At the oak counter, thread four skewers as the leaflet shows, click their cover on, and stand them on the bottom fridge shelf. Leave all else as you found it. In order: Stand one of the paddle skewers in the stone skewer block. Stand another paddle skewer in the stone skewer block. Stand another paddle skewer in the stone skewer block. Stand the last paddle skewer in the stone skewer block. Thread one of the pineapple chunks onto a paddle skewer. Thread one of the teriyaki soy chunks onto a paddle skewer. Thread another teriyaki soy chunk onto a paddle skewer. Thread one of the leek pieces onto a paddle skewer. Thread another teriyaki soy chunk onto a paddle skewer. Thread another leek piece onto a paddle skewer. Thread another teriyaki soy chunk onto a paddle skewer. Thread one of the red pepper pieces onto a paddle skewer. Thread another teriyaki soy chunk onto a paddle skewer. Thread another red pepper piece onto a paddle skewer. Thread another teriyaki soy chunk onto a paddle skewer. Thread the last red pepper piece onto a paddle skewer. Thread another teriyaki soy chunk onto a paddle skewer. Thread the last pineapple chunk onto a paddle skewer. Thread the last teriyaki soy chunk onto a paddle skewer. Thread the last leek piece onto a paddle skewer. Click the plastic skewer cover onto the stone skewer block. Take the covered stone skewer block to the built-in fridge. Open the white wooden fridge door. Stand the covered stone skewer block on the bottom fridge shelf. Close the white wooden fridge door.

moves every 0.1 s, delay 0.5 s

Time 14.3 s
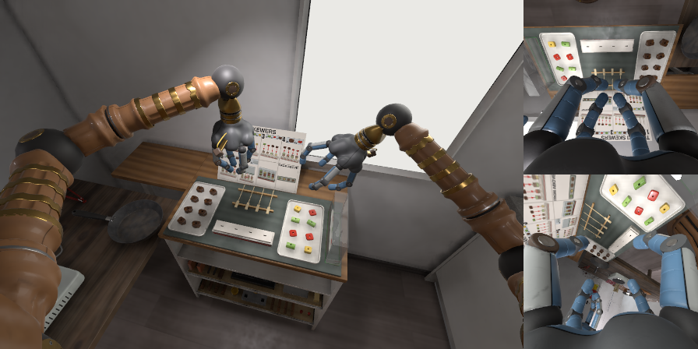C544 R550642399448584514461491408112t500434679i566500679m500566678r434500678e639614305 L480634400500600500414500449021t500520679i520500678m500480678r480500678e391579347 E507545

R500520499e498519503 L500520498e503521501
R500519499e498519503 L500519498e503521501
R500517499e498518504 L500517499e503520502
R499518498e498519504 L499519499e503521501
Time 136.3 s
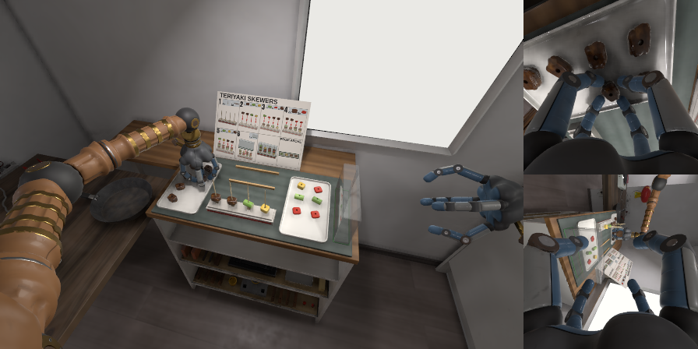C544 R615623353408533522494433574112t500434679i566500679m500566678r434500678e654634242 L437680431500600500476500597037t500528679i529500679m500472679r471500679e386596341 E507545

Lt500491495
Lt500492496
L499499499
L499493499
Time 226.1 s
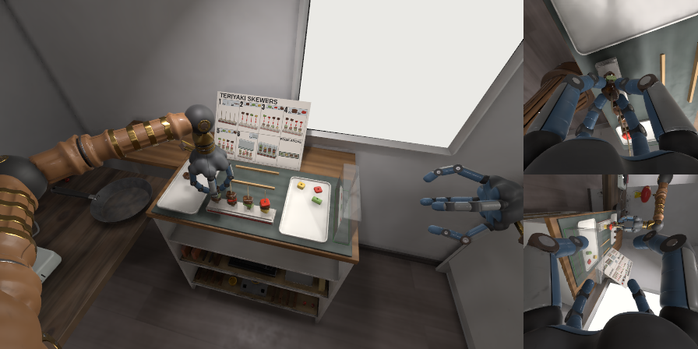C544 R615623353408533522494433574112t500434679i566500679m500566678r434500678e654634242 L459658396500600500477500597027t500524679i526500680m500477679r474501680e374587335 E507545

Lt500501500i502500500m500498500r499500500
L499499499t500502499i502500499m500498499r498500499
Lt500503499i503500499m500497499r497500499
Lt500507499i506500499m500493499r494500499
Lt500506500i504500500m500494500r496499500
Li502500500
Lm500498501
L499495499
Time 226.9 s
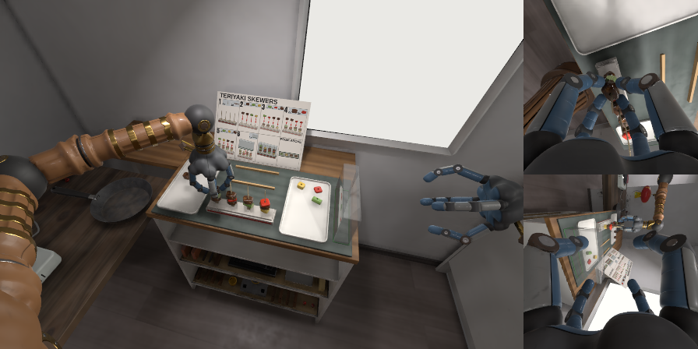C544 R615623353408533522494433574112t500434679i566500679m500566678r434500678e654634242 L459658396500600500477500597032t500526679i529500680m500475679r472501680e374587335 E507545

L499487499
L499476499
L500466499
L503460500e503476507
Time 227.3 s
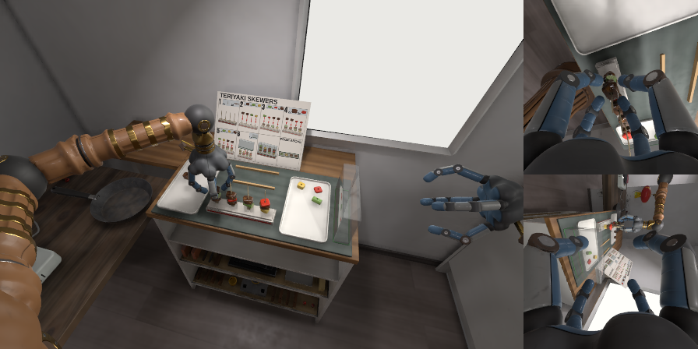C544 R615623353408533522494433574112t500434679i566500679m500566678r434500678e654634242 L459658396500600500477500597044t500532679i533500679m500469678r468500679e374587335 E507545

L509460501500499500500
L521473504500498500500
L536496507499498500500
L546512509499498500500
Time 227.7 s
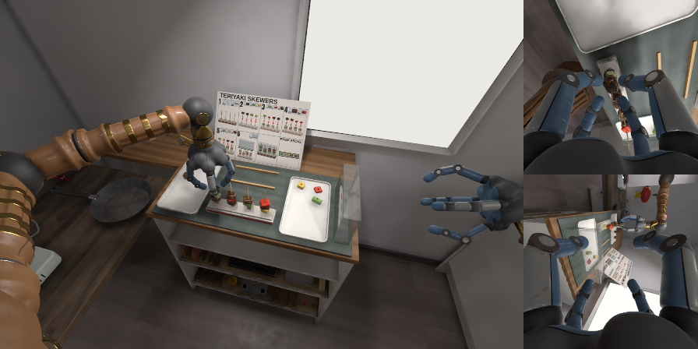C544 R615623353408533522494433574112t500434679i566500679m500566678r434500678e654634242 L459651396500600500477500597045t500532679i533500679m500468679r467500679e374585335 E507545

L549516510500498500500e543507525
L549515509501498500500e544505523
L548515508501498500500e543505520
L547516508501498500500e545507518
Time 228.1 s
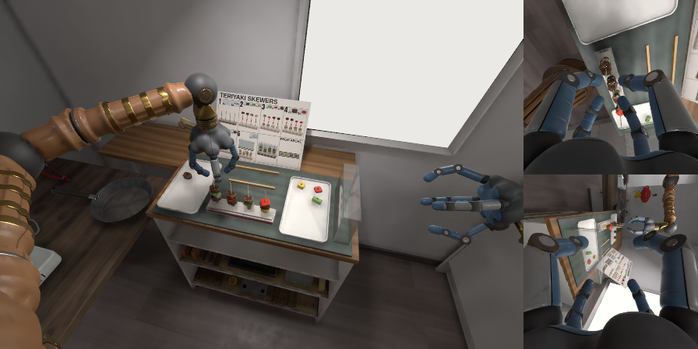C544 R615623354408533522494433574112t500434679i566500679m500566678r434500678e654634243 L466637398500600501475500597045t500532679i533500679m500468679r467500679e377576340 E507545

L548515509501498499500e546508516
L548515509501498499500e548509514
L547515509501498499500e549508512
L547515510501498499500e548506509
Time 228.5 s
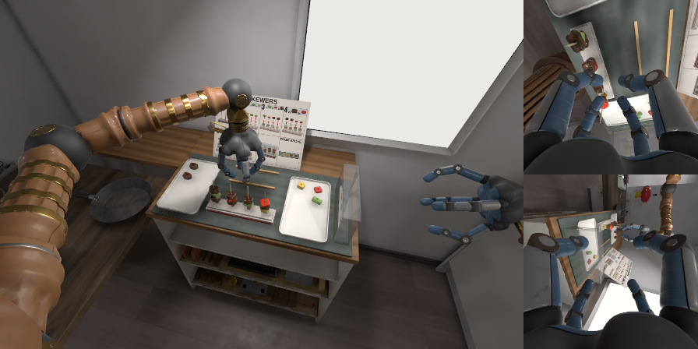C544 R615623353408533522494433574112t500434679i566500679m500566678r434500678e654634242 L487644403500600499472501596045t500532679i533500679m500468679r467500679e394578350 E507545

L547515509502498499500
L545514508502498500500
L542513508501498500500
L539513508
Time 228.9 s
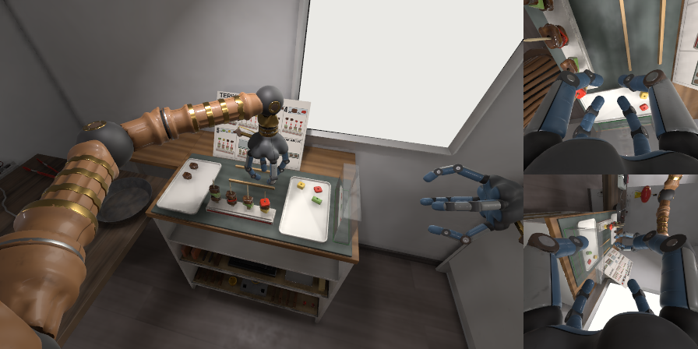C544 R615623353408533522494433574112t500434679i566500679m500566678r434500678e653634242 L509651407499600499469501595045t500532679i533500679m500468679r467500679e414581357 E507545

L536512507502499499500e545502499
L533510507502498499500e542500497
L531509507
L528509505501499499500
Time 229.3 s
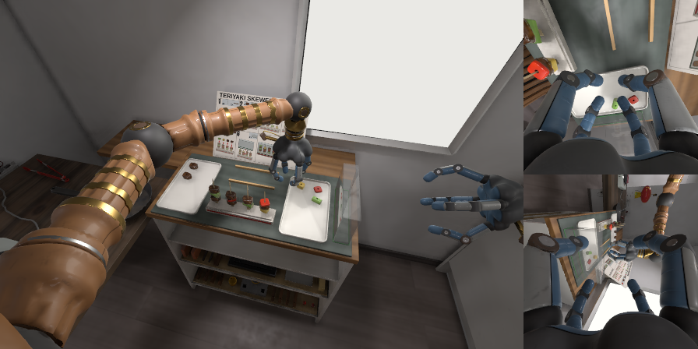C544 R615623353408533522494433574112t500434679i566500679m500566678r434500678e653634242 L529657412499600499466501594045t500532679i533500679m500468679r467500679e435583361 E507545

L525508504
L521506504502499499500
L519506504
L513507503501499500500
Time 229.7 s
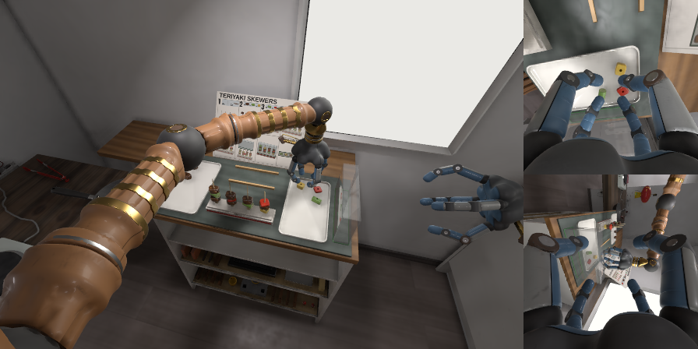C544 R614623353408533522494433574112t500434679i566500679m500566678r434500678e653634242 L545663416499600499464501593045t500532679i533500679m500468679r467500679e455585361 E507545

L505510500
L500511499
L498509499
L498506499
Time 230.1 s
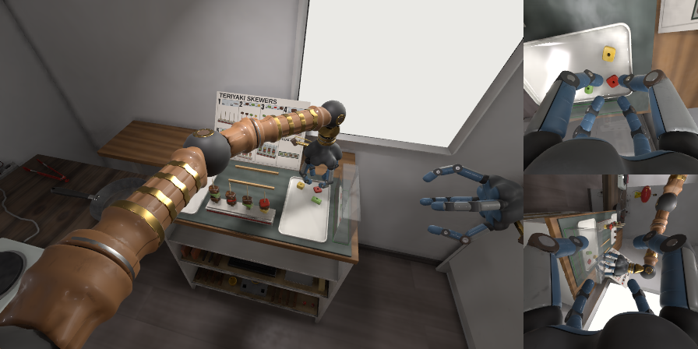C544 R614623353408533522494433574112t500434679i566500679m500566678r434500678e653634242 L556667418500600500462500593045t500532679i533500679m500468679r467500679e469586358 E507545

L498503499
L499501499
hold
hold
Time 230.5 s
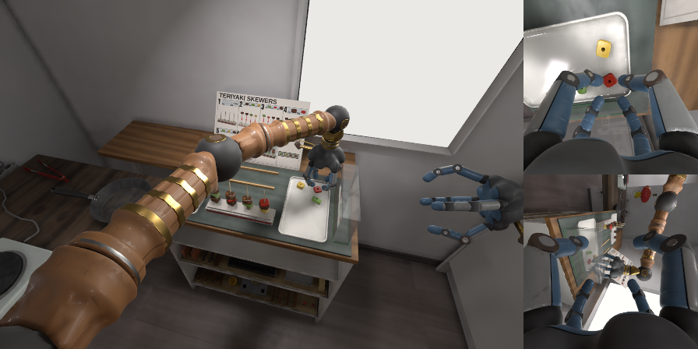C544 R614623353408533522494433574112t500434679i566500679m500566678r434500678e653634242 L559672419499600500462500592045t500532679i533500679m500468679r467500679e476588356 E507545

hold
hold
hold
L497499498
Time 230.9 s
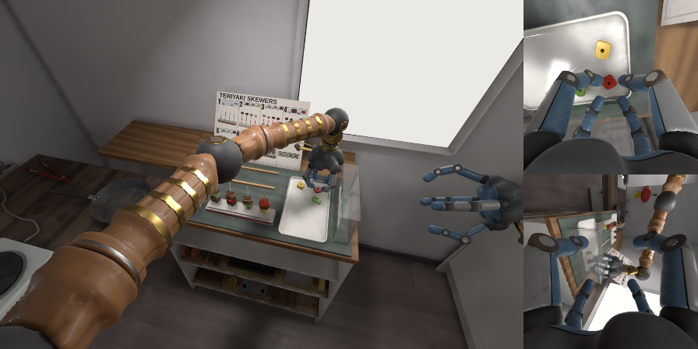C544 R614623353408533522494433574112t500434679i566500679m500566678r434500678e653634242 L559673419500600500462500592045t500532679i533500679m500468679r467500679e476589355 E507545

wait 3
L498505498500503500500t500497500i497500500m500503500r504500500
L496511497500505500500t500495500i495500500m500505500r506500500
L496514497t500497500i498500500m500502500r502500500e504504497
L497512498500501499500t500497499i494500498m500506498r506500498
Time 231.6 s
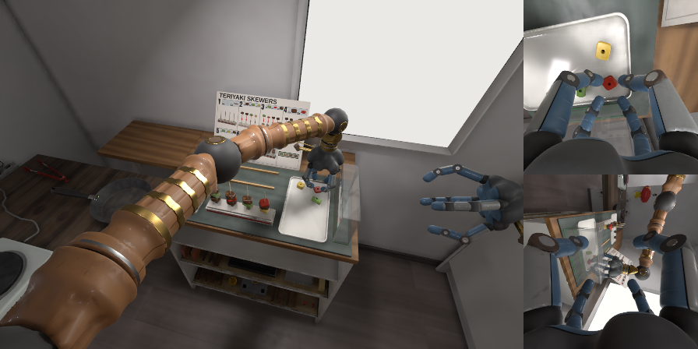C544 R614623353408533522494433574112t500434679i566500679m500566678r434500678e653634242 L558673419500600500462500592045t500532679i533500679m500468679r467500679e475589356 E507545

L499508499t500499500i498500500m500502500r502500500
L499505498t500497499i495500498m500505498r506500498
Lt500495498i493500497m500507497r508500497
L498500499t500500501i500500501m500499500r499500500
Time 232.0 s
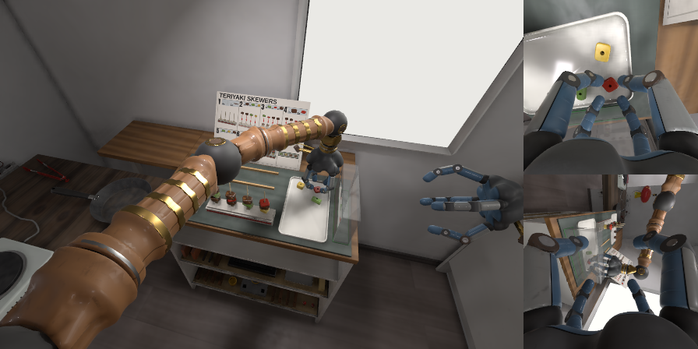C544 R614623353408533522494433574112t500434679i566500679m500566678r434500678e653634242 L558676419499600500465500594040t500530679i531500679m500470679r470500679e475591355 E507545

hold
Li504500502m500495502r495500502
Lm500498501r497500501
Lt500496501i496500501m500504501r504500501
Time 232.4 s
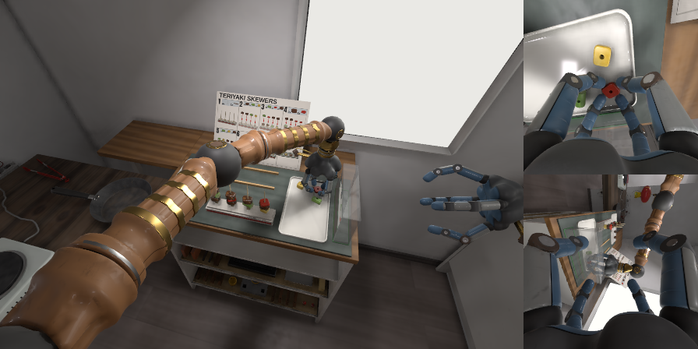C544 R614623353408533522494433574112t500434679i566500679m500566678r434500678e653634242 L558680418500600500466500594032t500526678i526500678m500475678r475500678e475592355 E507545

Lt500490500i489500500m500510500r510500500
Lt500488500i488500500m500512500r512500500
Lt500498499i496500499m500502499r505500499
Lt500496496i494500495m500506495r506500495
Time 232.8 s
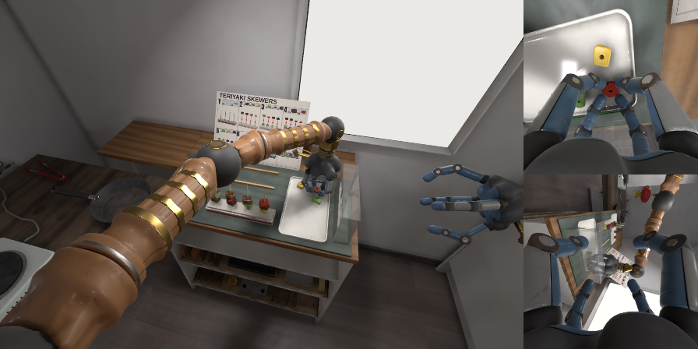C544 R614623353408533522494433574112t500434679i566500679m500566678r434500678e653634242 L558680418500600500466500594033t500525679i526500679m500473678r474500679e475592355 E507545

Lm500507494r506500494
hold
Lm500506497r506500497
hold
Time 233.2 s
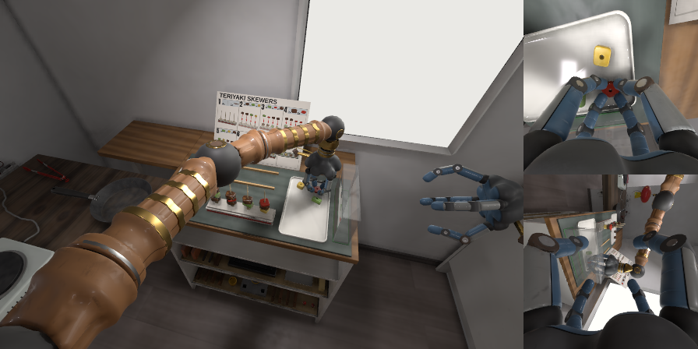C544 R614623353408533522494433574112t500434679i566500679m500566678r434500678e653634243 L558680419500600500466500594024t500521681i522500681m500477681r478500681e475592355 E507545

hold
L499492498
L498483498
L492473496500498500500
L483468492500495500500
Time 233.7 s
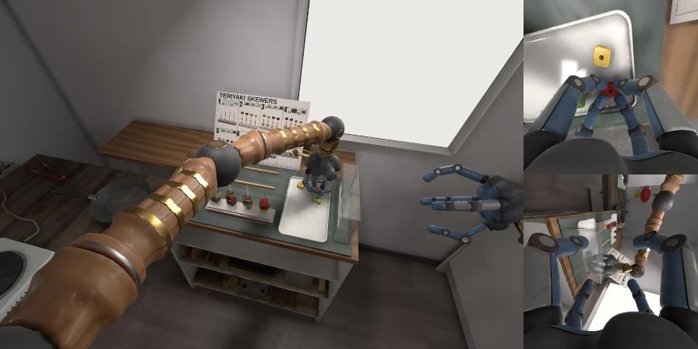C544 R614623353408533522494433574112t500434679i566500679m500566678r434500678e653634242 L558680419500600500466500594025t500521679i522500679m500477679r477500679e475592355 E507545

L470469488500492500500
L459472484500491500500e449492510
L453473482499491500500e447491508
L453473481498491500500e449492504
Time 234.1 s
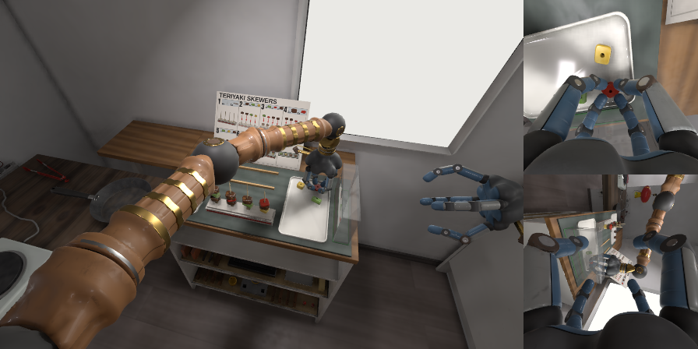C544 R614623353408533522494433574112t500434679i566500679m500566678r434500678e653634242 L557676418500600500466500594025t500521679i522500679m500477679r477500679e474590356 E507545

L453474480498490500500e451494501
L453474481498490500500e452494498
L453474481498491501500e456494496
L453474481498491501500e457493494
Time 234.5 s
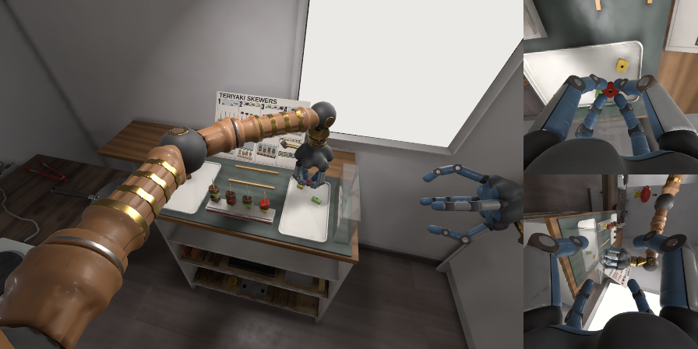C544 R614623353408533522494433574112t500434679i566500679m500566678r434500678e653634242 L544663412500600502455498589025t500521679i522500679m500477679r477500679e455587360 E507545

L454474481499491501500e460492493
L456475482499491501500e461492491
L460477483498491500500e464493490
L463480485498492500500
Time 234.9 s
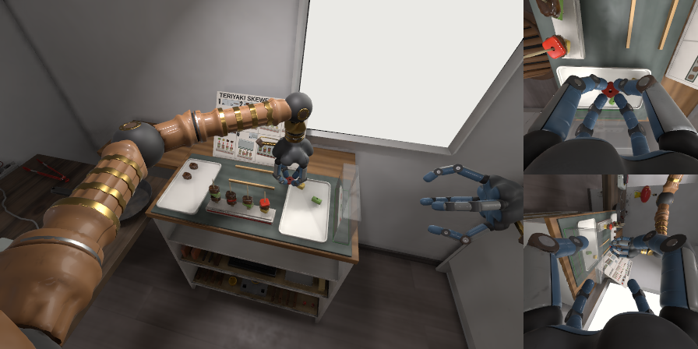C544 R615623353408532522494433574112t500434679i566500679m500566678r434500678e653634242 L524652404501600501443499582025t500521679i522500679m500477679r477500679e431583360 E507545

L469483487499494501500
L474485489499495501500
L479488492499496500500
L483491493499497500500
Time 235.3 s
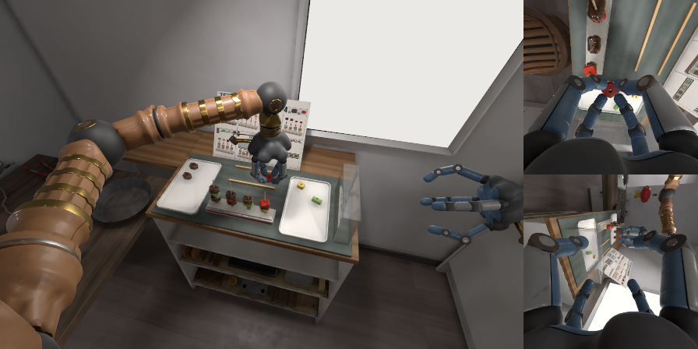C544 R615623353408533522494433574112t500434679i566500679m500566678r434500678e653634242 L505641396500600502432499573025t500521679i522500679m500477679r477500679e411580357 E507545

L489494495
L494496497499499501500
hold
hold
